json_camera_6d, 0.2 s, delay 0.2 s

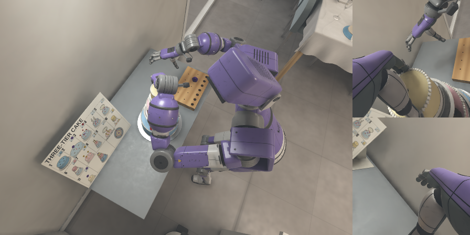R -72 -299 1170, -26 41 87, -97 -14 -22, 96, tips 15 -31 111, 21 125 112, 4 125 113, -13 125 109. L -69 -130 958, -9 43 90, 32 87 -39, 93, tips 15 9 124, 21 -99 126, 4 -99 126, -13 -94 122. Base. Camera 1901, 8 -43 -90
{"right": {"position": [-0.072, -0.299, 1.170], "rotation": [-0.032, 0.901, -0.433, -0.966, -0.139, -0.218], "gripper": 0.096, "thumb": [0.015, -0.031, 0.111], "index": [0.021, 0.125, 0.112], "middle": [0.004, 0.125, 0.113], "ring": [-0.013, 0.125, 0.109]}, "left": {"position": [-0.069, -0.130, 0.958], "rotation": [0.944, -0.252, 0.212, 0.318, 0.866, -0.385], "gripper": 0.093, "thumb": [0.015, 0.009, 0.124], "index": [0.021, -0.099, 0.126], "middle": [0.004, -0.099, 0.126], "ring": [-0.013, -0.094, 0.122]}, "base": [0.000, 0.000, 0.000]}

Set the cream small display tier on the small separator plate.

{"right": {"position": [-0.071, -0.299, 1.170], "rotation": [-0.032, 0.901, -0.434, -0.966, -0.139, -0.218], "gripper": 0.096, "thumb": [0.015, -0.032, 0.111], "index": [0.021, 0.125, 0.111], "middle": [0.004, 0.125, 0.113], "ring": [-0.013, 0.126, 0.109]}, "left": {"position": [-0.067, -0.126, 0.961], "rotation": [0.942, -0.246, 0.227, 0.317, 0.874, -0.368], "gripper": 0.078, "thumb": [0.015, 0.002, 0.126], "index": [0.021, -0.095, 0.127], "middle": [0.005, -0.095, 0.126], "ring": [-0.013, -0.093, 0.122]}, "base": [0.000, 0.000, 0.000]}
